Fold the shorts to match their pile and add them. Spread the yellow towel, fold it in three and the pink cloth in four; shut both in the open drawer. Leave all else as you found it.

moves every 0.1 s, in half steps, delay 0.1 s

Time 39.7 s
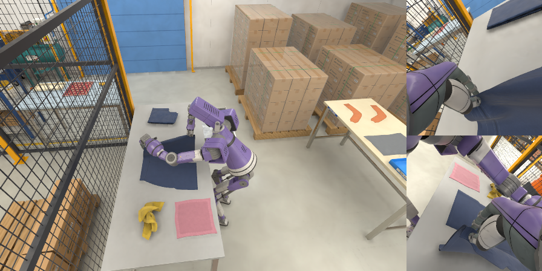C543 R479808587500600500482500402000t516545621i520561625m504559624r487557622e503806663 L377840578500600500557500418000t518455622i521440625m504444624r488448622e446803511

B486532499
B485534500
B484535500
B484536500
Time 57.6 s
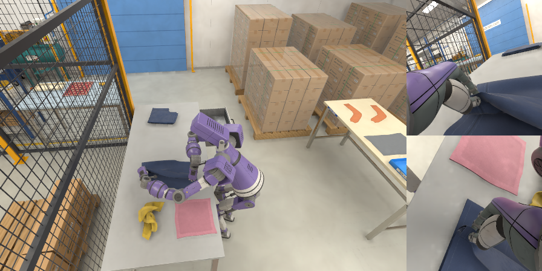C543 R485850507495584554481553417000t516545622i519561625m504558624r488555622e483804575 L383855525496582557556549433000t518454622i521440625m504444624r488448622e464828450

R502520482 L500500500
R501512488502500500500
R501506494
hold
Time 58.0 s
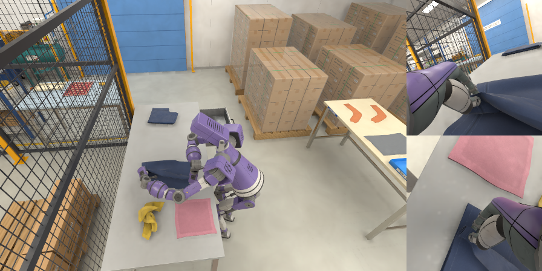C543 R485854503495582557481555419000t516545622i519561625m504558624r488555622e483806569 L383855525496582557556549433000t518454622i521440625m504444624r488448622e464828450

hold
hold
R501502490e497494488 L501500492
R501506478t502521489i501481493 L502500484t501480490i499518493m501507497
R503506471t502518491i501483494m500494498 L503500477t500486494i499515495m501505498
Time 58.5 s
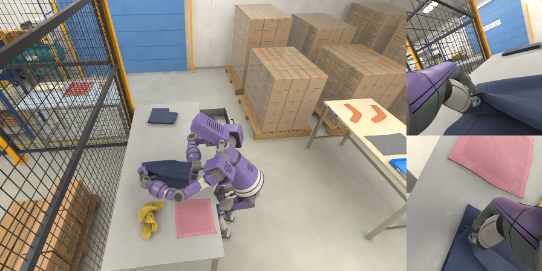C543 R485855502495582557481555419000t516545622i519561625m504558624r488555622e482806568 L383855524496582557556549433000t518454622i521440625m504444624r488448622e464828449

R503502473t501517492i500484494m500495498 L503500475t499488495i499513496m500504499
R503498475t500510496i499489496m500498499r500502500 L503500475t498494497i499509497m500501499r500497500
R503498473t499498500i500494498m500501500r500504500 L501498476t498503500i499505498m500499499r500495500
R503496473t498484502i501504500m500508501r500508499 L501496476t497515502i500496499m500492500r500493499
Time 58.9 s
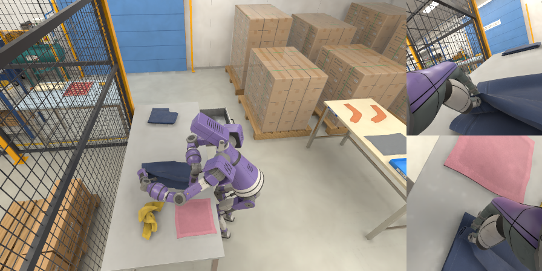C543 R486855497495582557481555419000t517545622i520561626m504558624r488555622e482806562 L384855519496582557556549433000t518455622i521440626m504444625r488447622e465828446

R501494476t498488502i501500500m500502501r500505500 L503494475t497510502i500499500m500497501
R501494478t499485502i500507501m500506501r500508500 L503494475t498514502i500493501m500493501r500491500
R502494482t500495501i500503500m500501500r500504500 L501494476t499505500i500497500m500497500r500495500
R502492484t500493500i500508500m500507500r500508500 L501492476t500508500i500492500m500492500r500491500e504490481
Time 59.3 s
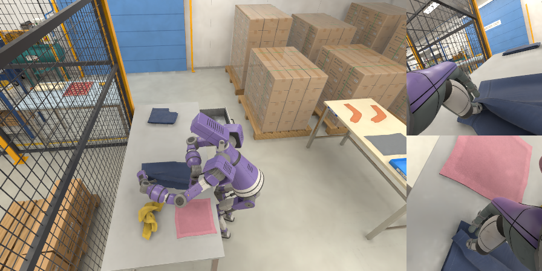C543 R486854491495582557481555419016t515531624i521562625m504563626r488562622e482806557 L384854514496582557556549433015t515468624i521438625m504438625r488439621e466828442

R500490484t500490500i500511500m500511500r500511500 L503490475t501510500i500489500m500489500r500490500
R500488486496500500500t500487500i500514500m500514500r500511500 L503486477498500500500t500514500i500486500m500486500r500486500
R501484488494500501500r500510500 L503486477496500500500i500490500r500489500
R499482490492500499500 L504482479494502501500t500506500r500494500
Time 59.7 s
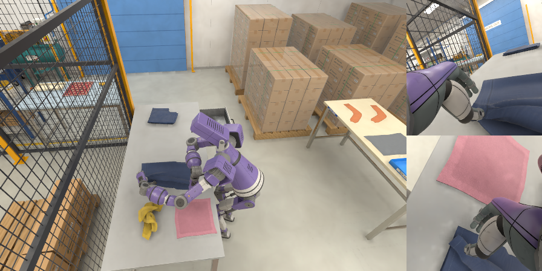C543 R487852487495583556481554418040t515520625i521575626m504574626r487574622e482805554 L385852508496582556556549433039t515480625i521426625m504426625r488426622e467826438

R499482492490500499500 L504482481494500499500
R499480492490500499500e497490508 L502482484494500499500
R499478492490500499500e495480507 L502482484494500501500
R499480494490500499500e494476513 L504482485494500501500
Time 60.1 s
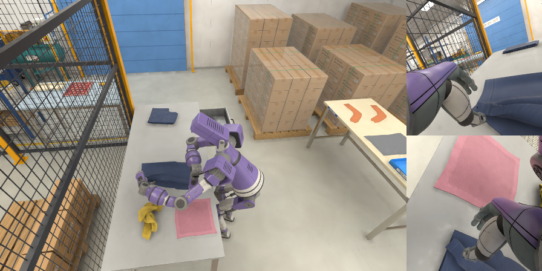C543 R486848485496586550481549415049t515515625i521580625m504579626r487580622e482803555 L386848504496585553556546431050t515486624i521421625m504421625r488420621e467823435

R500480496490500499500e496480513 L504480487494500499500
R498480498492500499500e496482515 L503480492492500499500
R498480500490500499500e496480517 L501480494492500499500
R498480502490500499500e496480521 L503482494494500499500
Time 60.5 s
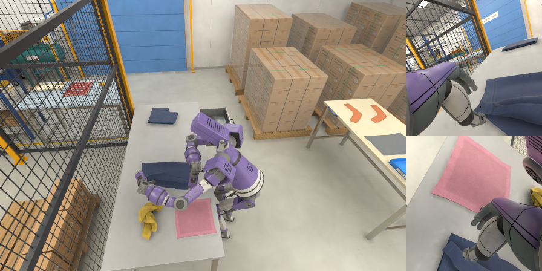C543 R486844484496590544481543411049t515515625i521580625m504579626r487580622e480799557 L386844501496588548556542429050t515486624i521421625m504421625r488420621e467820431

R497480504490500499500e497482523 L503480496494500499500
R495482507490500499500e497480527 L504480498492500499500
R495482509490500499500e499482526 L504482498490500499500
R493482509492500499500e499484526 L504482498492500501500
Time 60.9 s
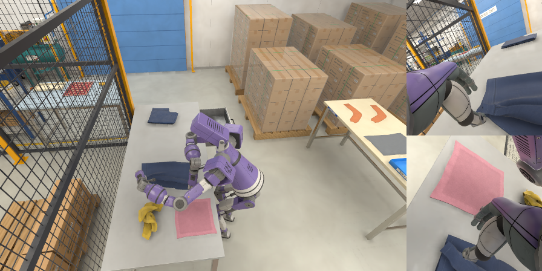C543 R485840485496593537482536408049t515515625i521580625m504579626r487580622e480795562 L387840500497590543557537427050t515486624i521421625m504421625r488420621e466817430

R495482511492500497500e500482530 L506482497492500499500
R493482511490500499500e502484530 L506482497492502499500
R494482513490500499500e502484534 L504480500492500499500
R494484515490500499500e504484532 L506484501490500499500
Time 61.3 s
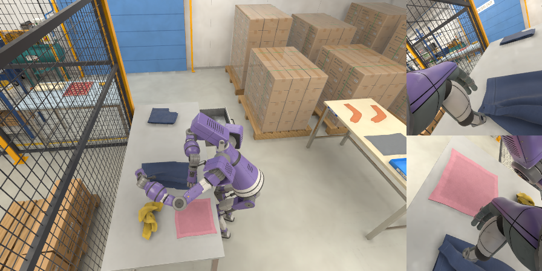C543 R484836487497595530482529406049t515515625i521580625m504579626r487580622e480791569 L388836499497593537556533424050t515486624i521421625m504421625r488420621e465814429

R492482515490500499500e504486536 L506482499490500499500
R492482515490500499500e506492532 L504482500492500499500
R492482517490502499500 L506484501492500499500
R492482517490500497500 L506480501490500499500
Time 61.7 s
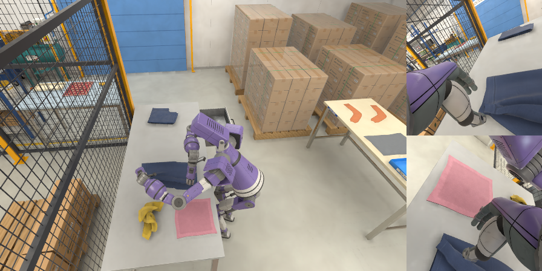C543 R483832489497597522482522404049t515515625i521580625m504579626r487580622e481788576 L389833499497595531557527422050t515486624i521421625m504421625r488420621e464811428

R494484517492500497500 L506482499490500499500
R492484517492500499500 L504484500490500499500
R492486517490500499500 L504484501492500499500
R492484519490500499500 L506482503492500499500
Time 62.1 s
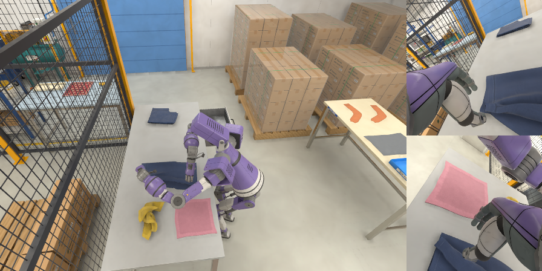C543 R481828493498599515482515403049t515515625i521580625m504579626r487580622e483789583 L390829499498597524557521420050t515486624i521421625m504421625r488420621e463808429

R492484519492500499500 L506482503492500499500
R495490511 L504490500494500499500
R499498504498500500500
hold
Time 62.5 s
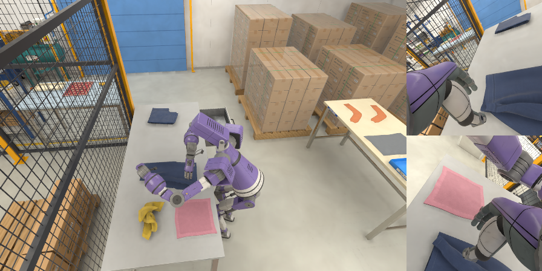C543 R480825496499600509482509402049t515515625i521580625m504579626r487580622e485790588 L392825499498598518557516419050t515486624i521421625m504421625r488420621e462805429

hold
R500500500
hold
L500502502
hold
L500500502
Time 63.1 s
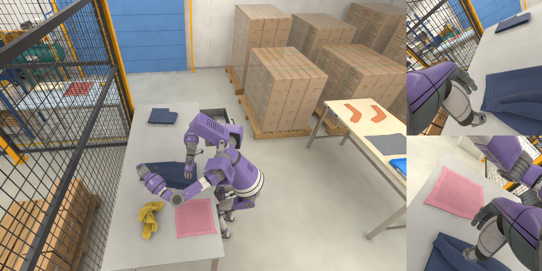C543 R480826496499600509482509402049t515515625i521580625m504579626r487580622e485791589 L392826499499598518557516419050t515486624i521421625m504421625r488420621e461805429

hold
hold
hold
R495498511500504500500 L500500502t500501500i500499500m500499500r500499500
R491498525498508500500t500499500m500501500r500501500 Li500498500m500498500r500498500
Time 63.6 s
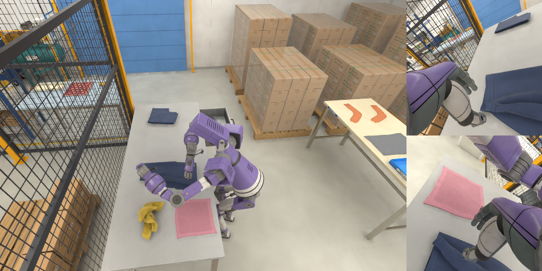C543 R480826496499600509482509402049t515515625i521580625m504579626r487580622e485790589 L392826499499598518557516419050t515486624i521421625m504421625r488420621e461806430

R487496542498512500500 L502498504
R483494557498516498500t500498500i500501500m500502500r500501500 L505498505t500502500i500498500m500498500r500498500
R480494569496518499500r500501500 L505498505t500503500i500498500m500498500r500498500
R475494578496522500500t500498500i500502500r500502500 L505498505i500498500m500498500r500498500
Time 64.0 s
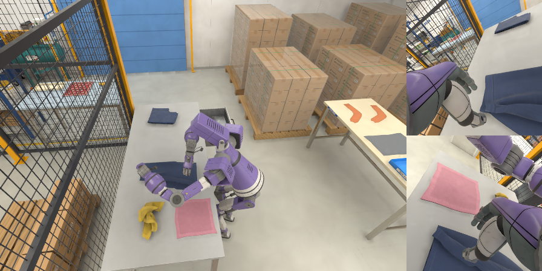C543 R477825505500600508474507404051t515514625i521580625m504580626r487581622e489791597 L392825500499598518557516419053t515487624i521419625m504419625r487418621e461806430

R473492580498522500500m500501500 L505498507t500503500i500497500m500498500r500498500
R473492580498524500500t500498500i500502500m500501500 L505498507m500498500r500498500
R473494578496524500500m500501500r500501500e554496560 L503498508500502500500t500503500i500497500m500497500r500497500
R471494578496524500500t500498500i500502500m500502500r500501500 L505496507
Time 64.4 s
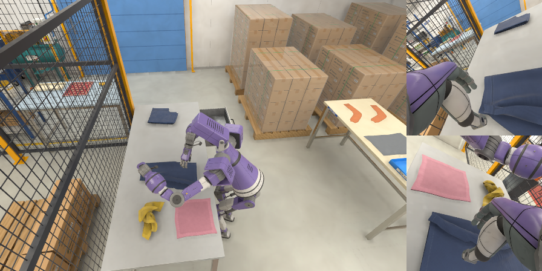C543 R472823522501600505458505409055t515512625i521582625m504582625r487583622e499792611 L393825501499598518557516419059t515490625i521416625m504417625r487416621e461806430

R470494580498524500500 L505496507t500502500i500498500m500497500r500497500
R470494580498524500500r500501500 L505498505t500503500i500497500m500497500r500497500
R469494578498524500500r500501500 L505498507
R467494579498526500500t500499500m500501500r500501500 L505498507t500503500i500498500m500498500r500498500
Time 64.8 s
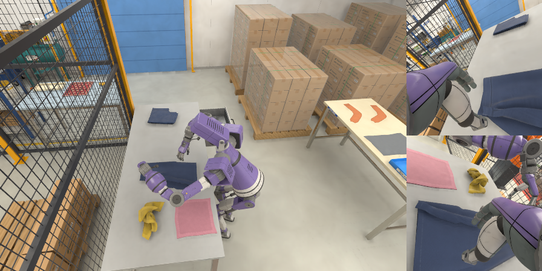C543 R465822539501600502442502418058t515510625i521583625m504583625r487583622e511792622 L394824503499598518556516419065t515493625i521413625m504413625r487412621e461806430

R465496575498526502500r500501500 L503496508
R465496575498526502500 L503496508i500499500m500499500r500499500
R463498575500528500500 L505496507
R461498573500530500500e526490513 L505496507
